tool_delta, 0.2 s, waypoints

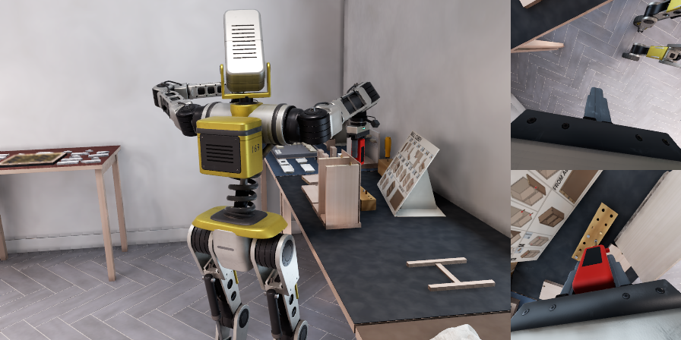R 408 419 1818, 0 100 1, -64 1 -77, 42. L -76 344 1841, 1 100 1, -48 1 -88, 0. Base. Camera 1432, -1 25 97, 100 3 0

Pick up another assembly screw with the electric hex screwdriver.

R500500503500500500490 L500500500500500500501
